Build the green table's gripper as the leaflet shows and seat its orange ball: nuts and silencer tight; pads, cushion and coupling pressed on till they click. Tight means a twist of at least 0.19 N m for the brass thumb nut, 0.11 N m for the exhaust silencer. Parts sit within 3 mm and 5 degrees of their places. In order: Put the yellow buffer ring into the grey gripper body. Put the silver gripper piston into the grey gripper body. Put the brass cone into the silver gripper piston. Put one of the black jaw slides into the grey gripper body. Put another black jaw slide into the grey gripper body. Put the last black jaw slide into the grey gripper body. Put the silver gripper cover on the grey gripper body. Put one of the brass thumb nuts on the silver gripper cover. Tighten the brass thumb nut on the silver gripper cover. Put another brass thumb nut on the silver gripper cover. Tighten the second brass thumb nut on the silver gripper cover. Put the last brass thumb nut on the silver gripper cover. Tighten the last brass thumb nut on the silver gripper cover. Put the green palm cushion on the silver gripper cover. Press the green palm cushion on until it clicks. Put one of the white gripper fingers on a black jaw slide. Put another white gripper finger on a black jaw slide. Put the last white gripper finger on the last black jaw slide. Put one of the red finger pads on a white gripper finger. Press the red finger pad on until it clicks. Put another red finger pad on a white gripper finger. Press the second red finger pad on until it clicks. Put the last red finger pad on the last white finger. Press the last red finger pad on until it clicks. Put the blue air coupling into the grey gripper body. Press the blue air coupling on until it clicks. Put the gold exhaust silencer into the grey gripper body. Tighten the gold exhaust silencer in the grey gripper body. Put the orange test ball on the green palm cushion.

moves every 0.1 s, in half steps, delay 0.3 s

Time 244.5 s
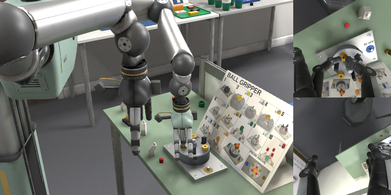C527 R488624448501600500506500600126t500425645i523574647m500574647r477574647e440543394 L524699541505600500516499599008t500517645i523399631m500491644r477397629e508591603

L501526510506614501500m500485508e502496484
L503526510506614499500m500484508e501506490
L503526510506612499500t500501500m500483508e501516492
L503526508506614499500t500501501m500483508e499510492
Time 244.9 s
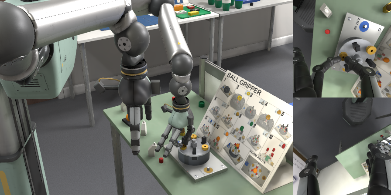C527 R488623448501600500506500600126t500425645i523574647m500574647r477574647e440542394 L524699541504600500585497553007t500515644i523399631m500490644r477397629e509584600

L501528508504616500500m500483508e500514496
L501528508504614500500m500483508e500518498
L499528508504614500500t500501500e501516494
L499528508504614500500m500483508e500516496
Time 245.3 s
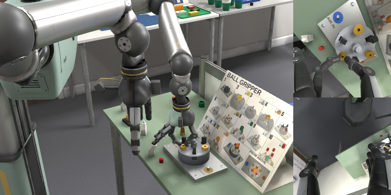C527 R488624448501600500506500600126t500425645i523574647m500574647r477574647e440543394 L524699541504600501596497471009t500514644i523399630m500488645r477397629e509582599

Re500496500 L501528508504614500500e500518496
L501530506504614500500e500518496
L501530506502614500500e500516498
Re500502500 L501530506502612502500m500482507e498522504
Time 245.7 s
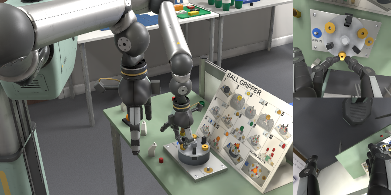C527 R488624448501600500506500600126t500425645i523574647m500574647r477574647e440543394 L524699541504600501540500409011t500515645i523399630m500487646r477397629e509582599

Re500502500 L500530504502614502500e500516500
L498528502500614502500m500481507
L498526502500608504500m500480507
L496512502500568504500m500479507
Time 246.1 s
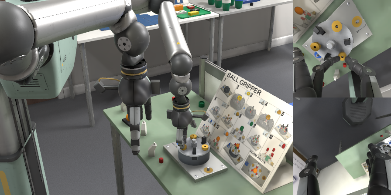C527 R488624448501600500506500600126t500425645i523574647m500574647r477574647e440543394 L524699542504600502459504409010t500516645i523399630m500488646r477397629e509582598

L496500502498524502500
L498498502m500480506
Lm500485503
Lm500507497
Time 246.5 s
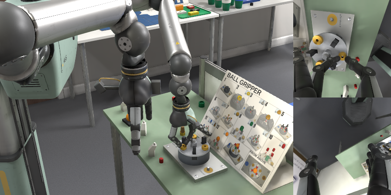C527 R488624448501600500506500600126t500425645i523574647m500574647r477574647e440543394 L524699542504600502410505458011t500516645i523399630m500487647r477397629e509578596

Lm500509496
L498498504500494500500m500511495
L498498504498454500500m500507497
L496498502498412498500m500504498
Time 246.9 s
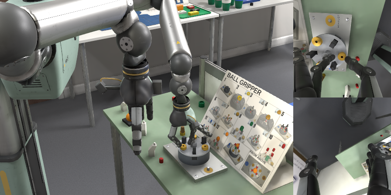C527 R489624448500600500506500600126t500425645i523574647m500574647r477574647e439543394 L524698542504600501409504459024t500516645i523399630m500474652r477397629e509577596

L496500502498394498500
L498500502496388498500
L498500502496388496500
L498500502496388496500
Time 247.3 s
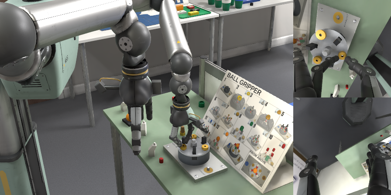C527 R489624448501600500506500600126t500425645i523574647m500574647r477574647e439543394 L524698542504600501428504431014t500516645i523399630m500485647r477397629e509580599

L498500500496388498500
L498498502496390498500e497524506
L498498502496388498500
L498500500496390498500
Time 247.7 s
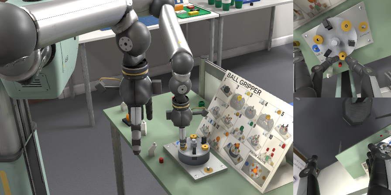C527 R489624448501600500506500600126t500425645i523574647m500574647r477574647e439543394 L524698542504600501505501400013t500516645i523399630m500485647r477397629e508587603

L498500500496390498500
L498500502496388498500
L498500502496388498500e496514504
L498500502496388498500e501500494
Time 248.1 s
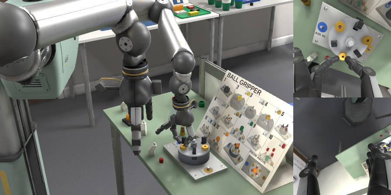C527 R489624448501600500506500600126t500425645i523574647m500574647r477574647e439543394 L524698542504600501578498438013t500516645i523399630m500485647r477397629e507593606

L498498502496390498500
L498498502496390498500e500504498
L498500502496390498500e501502494
L500498500496388498500e502498496
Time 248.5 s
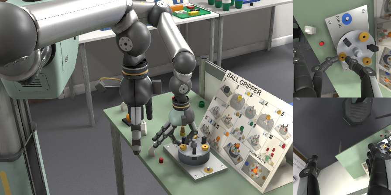C527 R489624448501600500506500600126t500425645i523574647m500574647r477574647e439543394 L524698542504600501598496518013t500516645i523399630m500485647r477397629e506596607

L498500502496388498500e500502498
L498498502496390498500e502496496
L496500502496390498500e502498496
L498498500496388498500e502500496
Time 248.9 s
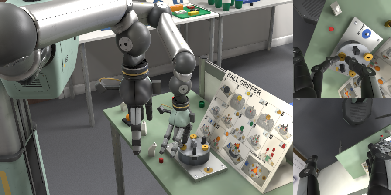C527 R489624448500600500506500600126t500425645i523574647m500574647r477574647e439543394 L524698542504600501551497586013t500516645i523399630m500485647r477397629e506597607

L498498502496390498500e500504498
L498498502496390498500e498506502
L498500502496388498500e500500500
L498502502496388498500
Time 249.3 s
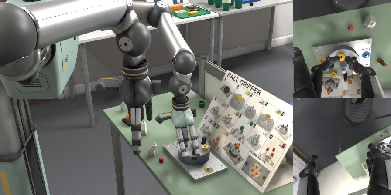C527 R489624448500600500506500600126t500425645i523574647m500574647r477574647e439543394 L524698542504600501469500595013t500516645i523399630m500485647r477397629e506597607

L498502500496388498500e494520505
L498504502496398498500
L498514502498436498500
L498524502500486498500
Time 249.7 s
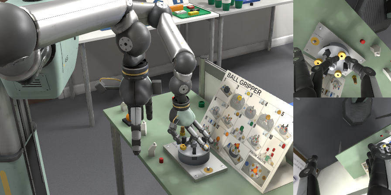C527 R489624448500600500506500600126t500425645i523574647m500574647r477574647e439543394 L524698542504600501408503539013t500516645i523399630m500485647r477397629e506598607

L494524505502544502500m500499502
L494522505504590504500e507488487
L494522505504610504500e509478487
L494522505506616503500t500499500m500498504
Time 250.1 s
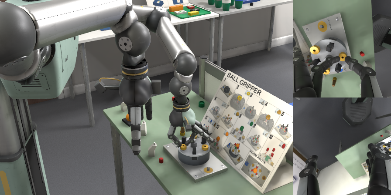C527 R488624448501600500506500600126t500425645i523574647m500574647r477574647e439543394 L524699542505600501400505493011t500516645i523399630m500487644r477397629e505602608

L493522507506614503500
L493522509506616503500m500496505
L493522509507616505500t500498500m500495505
L493524509506614503500m500494506
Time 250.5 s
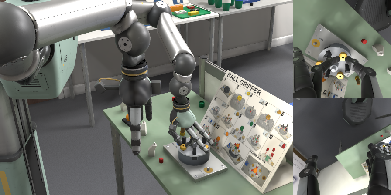C527 R488624448501600500506500600126t500425645i523574647m500574647r477574647e440543394 L525699541506600500422504562011t500517645i523399630m500488644r477397629e506596606

L493524511506612503500t500497500
L495524513508614503500m500492507
L497524512508616503500t500496499m500491506e507478471
L497526512506612501500m500490507e507478471
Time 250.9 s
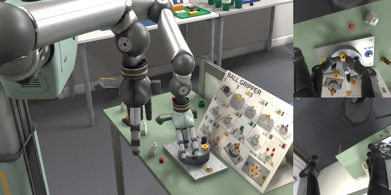C527 R488624448501600500506500600126t500425645i523574647m500574647r477574647e440543394 L524699541505600499496501600011t500517645i523399630m500489644r477397629e508591604

L497526512506612501500m500489507e505482473
L500526514506614501500m500488507e502500484
L501526512506614501500t500499500m500487507e500520496
L501526512506614499500m500487507e501516492
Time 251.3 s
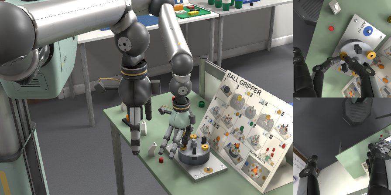C527 R488624448501600500506500600126t500425645i523574647m500574647r477574647e440543394 L524699541504600500572497569007t500515645i523399630m500490645r477397629e509584600

Re498502500 L501526510506614499500t500501500m500487506e501518494
L501526508506614499500t500502500m500486507e501520492
L501526508504614500500e501514492
L495522507504614502500t500504502m500496502e500510496
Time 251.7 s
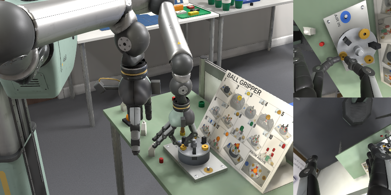C527 R488624448501600500506500600126t500425645i523574647m500574647r477574647e440542394 L523699541503600500600497491008t500514645i523399630m500489645r477397629e509582599

L491518509506614501500t500507504m500507496e501510492
L491518509506612501500t500508505m500510495e501506490
Re502504502 L491518509506614503500t500509505e500514496
L493520509506614503500t500510505m500508496e498520500
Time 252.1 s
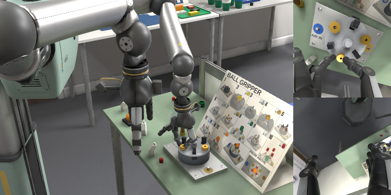C527 R489624448500600500506500600126t500425645i523574647m500574647r477574647e440542394 L525700541504600500558498419017t500510641i523399630m500475652r477397629e509583599

L495520509506616503500t500510505m500508496e501516492
Re502502500 L495520509508614501500t500511506m500508497e502498480
L493522509508612501500t500511506m500508497e505486469
L493520509506606501500t500511506
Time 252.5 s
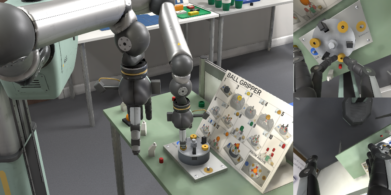C527 R488623448501600500506500600126t500425645i523574647m500574647r477574647e440543394 L524700541505600500478501403013t500512642i523399630m500481648r477397629e509583599

L493508509504568502500t500512506
L495494509504526502500m500505499
L493494507t500512504
Lt500505501m500498501
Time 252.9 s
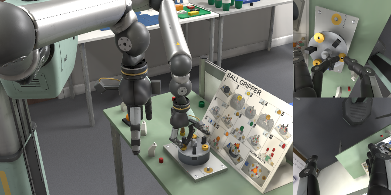C527 R488624448501600500506500600126t500425645i523574647m500574647r477574647e440543394 L524700541505600500413504450009t500513643i523399630m500486646r477397629e509578596

Lt500496498m500496502
Lt500493497
Lt500493497
hold
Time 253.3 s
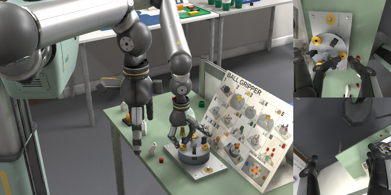C527 R489624449500600500506500600126t500425645i523574647m500574647r477574647e440543394 L524699542504600501408504460016t500524648i523399630m500490645r477397629e509576596

L500500502m500499500
L500500500
hold
hold
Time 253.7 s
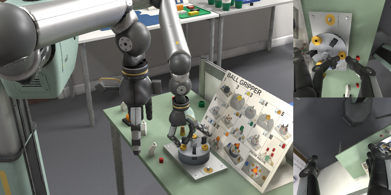C527 R489624448501600500506500600126t500425645i523574647m500574647r477574647e439543394 L524699542504600502408504460013t500517646i523399630m500487647r477397629e509576595

hold
hold
L498498500496454498500
L498498500494406499500
L498500502496390498500
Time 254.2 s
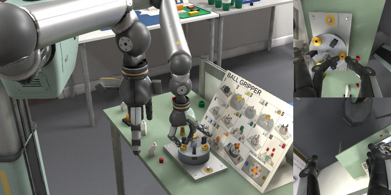C527 R488624448501600500506500600126t500425645i523574647m500574647r477574647e439543394 L524699542504600502408504460013t500516645i523399630m500486647r477397629e509576595

L498500502496390498500
L498498500496388496500
L498498500496388496500
L498500502496388498500e497530508
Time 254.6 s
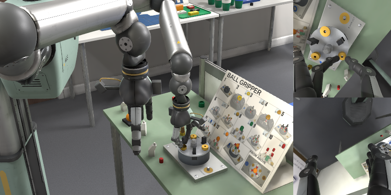C527 R489624448501600500506500600126t500425645i523574647m500574647r477574647e439543394 L524698542504600501443503418013t500516645i523399630m500486647r477397629e509581599

L498500502496388498500
L498500502496390498500
L498500502496388498500
L498498502496390498500
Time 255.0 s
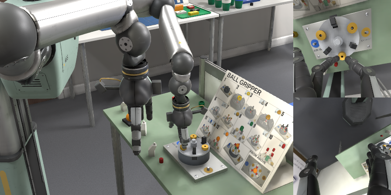C527 R489624448500600500506500600126t500425645i523574647m500574647r477574647e439543394 L524698542505600501526500403013t500516645i523399630m500486647r477397629e508588603

L498498500496390498500e496522502
L498500502496390498500
L498500500496388498500e500508496
L496500502496388498500
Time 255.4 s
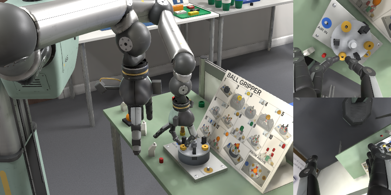C527 R489624448501600500506500600126t500425645i523574647m500574647r477574647e439543394 L524698542504600501589497455013t500516645i523399630m500486647r477397629e507594605

L498498502496390498500e502496496
L498500502496390498500
L500496500496388498500e502498496
L496500502496388498500e502498496
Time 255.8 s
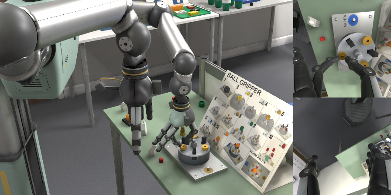C527 R489624448501600500506500600126t500425645i523574647m500574647r477574647e439543394 L524698542504600501592496538013t500516645i523399630m500486647r477397629e506597606

L498498502496388498500e500500500
L496498502496388498500e500500500
L498498502496388498500
L498498502496388498500e500500500
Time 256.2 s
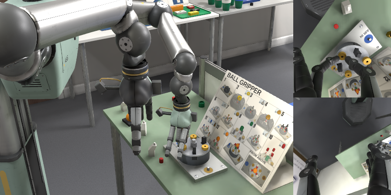C527 R489624448500600500506500600126t500425645i523574647m500574647r477574647e439543394 L524698542504600501532498595013t500516645i523399630m500486647r477397629e506596606

L498500502496390498500
L498500500496390498500e500500500
L496502502496388498500e500500500
L498500500496388496500
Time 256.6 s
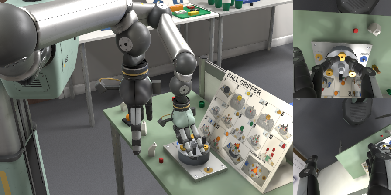C527 R489624448500600500506500600126t500425645i523574647m500574647r477574647e439543394 L524699542503600501450501586013t500516645i523399630m500486647r477397629e506597606

L498504502496396498500
L498514504498436498500
L498524504500486500500
L496524504502546502500e503496492
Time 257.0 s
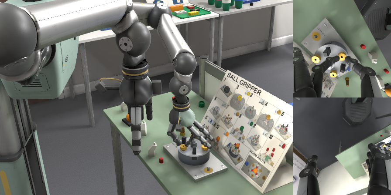C527 R489624448501600500506500600126t500425645i523574647m500574647r477574647e439543394 L524699542504600501402504519013t500516645i523399630m500486647r477397629e506599607

L494522505504592504500m500497503e507484489
L494522505504612504500m500497504e507484487
L496522504504616504500e507482487
L497522506506616503500t500498500m500495505e505490487
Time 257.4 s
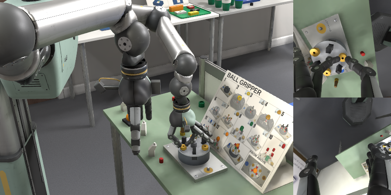C527 R488624448501600500506500600126t500425645i523574647m500574647r477574647e440543394 L524700541505600500400505505011t500516645i523399630m500488644r477397629e505600607

L495522507506614503500m500494506
L495522509506614503500m500493506
L497522508506616503500t500496499m500491506
L499524510506616501500m500490506e507480475
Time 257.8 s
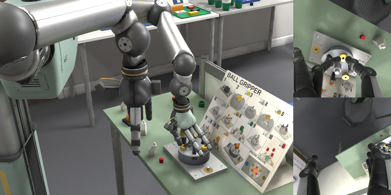C527 R488624448501600500506500600126t500425645i523574647m500574647r477574647e440543394 L524700541505600500438503578010t500518645i523399630m500490644r477397629e507595605

L499524510506614501500t500495499m500489507e507478473
L501524510506616501500m500488507e505480475
L501524510506616501500m500487508e505480473
L501524510506616501500m500486508e502496484
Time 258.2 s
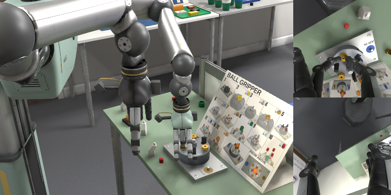C527 R488624448501600500506500600126t500425645i523574647m500574647r477574647e440543394 L524700541504600500518499598009t500517645i523399630m500490644r477397629e508589602

L503524508506614501500m500485508e501504488
L503526508504614502500t500499500m500484508e501510490
Re500498500 L501526508506616499500t500501500m500483508e501512494
L501526508506614499500t500502500m500483508e499516494
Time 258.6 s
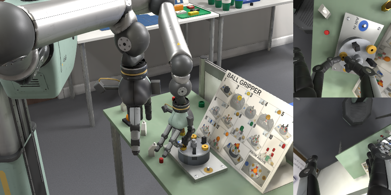C527 R488624448501600500506500600126t500425645i523574647m500574647r477574647e440543394 L523699541504600501587496550007t500514645i523399630m500490645r477397629e509583598

L501526508504614500500m500483507e501518494
L501528508504614500500m500483507e501512492
L501528508504616500500m500483507e500514496
L501528508504616500500e501516494
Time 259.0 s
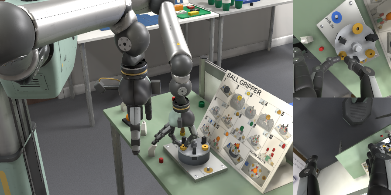C527 R488624448501600500506500600126t500425645i523574647m500574647r477574647e440542394 L524699541504600501594497467008t500514645i523399630m500488645r477397629e509582598

L501524508504606500500m500483507e501512494
L501512506502568500500e497510508
L500498504m500483507e498516516
L499498506500506498500
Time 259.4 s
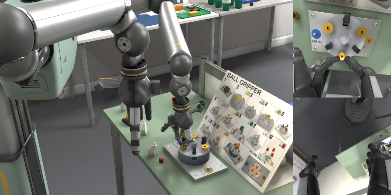C527 R488624448501600500506500600126t500425645i523574647m500574647r477574647e440543394 L524699541504600501537500407011t500515645i523399630m500487646r477397629e509581597

L497500506m500494501
Lm500510496
Lm500513495
Lm500510496
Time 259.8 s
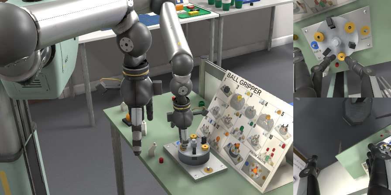C527 R489624448500600500506500600126t500425645i523574647m500574647r477574647e440543394 L524699542504600502508502400025t500515645i523399630m500473652r477397629e509583599

hold
Lt500504500m500499499
Lt500507500m500495499
Lt500508500m500493499
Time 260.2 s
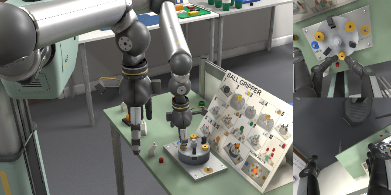C527 R488623448501600500506500600126t500425645i523574647m500574647r477574647e439543394 L524698542505600502508501400014t500515645i523399630m500484648r477397629e509582599

R496498502 Lm500494500
hold
hold
L498502502501480494500
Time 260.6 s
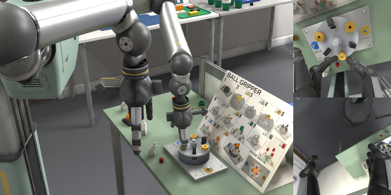C527 R489624448500600500506500600126t500425645i523574647m500574647r477574647e439543394 L524699542505600501508501400022t500520645i523399630m500481646r477397629e509582599

L498504502508448483500
L498506500512426477500
L498506498511418471500
L496510498507436475500
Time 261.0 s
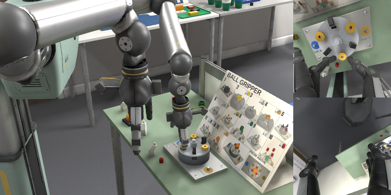C527 R489623448501600500506500600126t500425645i523574647m500574647r477574647e439543394 L524699542506600502514501401028t500524645i523399630m500478647r477397629e509583599

L496514500502468486500
L496512504501488494500
L496506504
hold
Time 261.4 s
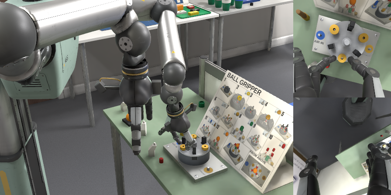C527 R488624448501600500506500600126t500425645i523574647m500574647r477574647e439543394 L524701541519597516563501422029t500524645i523399630m500477647r477397629e510589590

hold
hold
hold
Lt500499500i500499499m500502500
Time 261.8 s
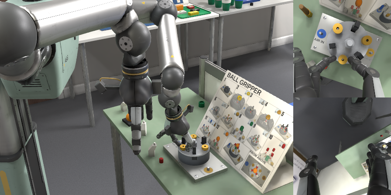C527 R489623449500600500506500600126t500425645i523574647m500574647r477574647e439543394 L524702542521596518567499426029t500524645i523399630m500477647r477397629e509590588

Lt500496500m500505500
hold
Lt500496500m500505500
Lt500501500m500505500
